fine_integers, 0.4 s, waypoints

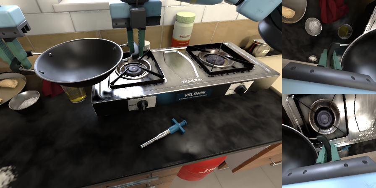R 566 -78 1048, 0 0 -100, -3 -100 0, 14. L 567 217 1045, 0 0 -100, -2 -100 0, 14. Base. Head -12 45. Camera 219 -17 1233, 69 -15 -71, -21 -98 0
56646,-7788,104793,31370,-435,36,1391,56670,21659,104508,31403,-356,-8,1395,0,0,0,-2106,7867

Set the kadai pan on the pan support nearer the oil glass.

62946,-19023,105039,31315,-112,12,0,63380,10557,104913,31386,-124,115,0,-1,3,0,-2086,7860
